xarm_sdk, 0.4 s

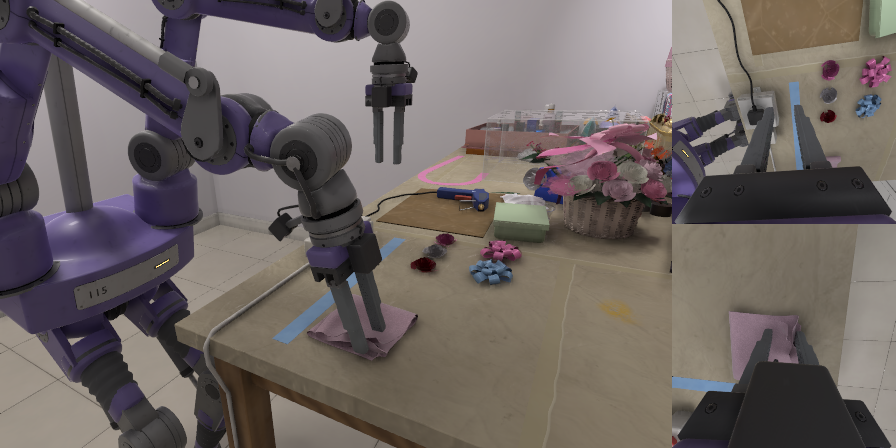R 572 -46 763, 20 13 -97, -9 -98 -16, 32. L 443 305 912, 0 0 -100, 100 -3 0, 28. Camera 767 -434 1068, -49 80 -34, 86 51 -4
right.set_servo_cartesian([571.8, -46.5, 762.7, -170.9, -10.6, -7.1])
right.set_gripper_position(341)
left.set_servo_cartesian([443.4, 305.2, 912.5, -179.9, -0.1, 88.2])
left.set_gripper_position(294)

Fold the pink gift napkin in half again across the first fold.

right.set_servo_cartesian([582.5, -68.3, 760.8, -186.1, -11.0, -4.7])
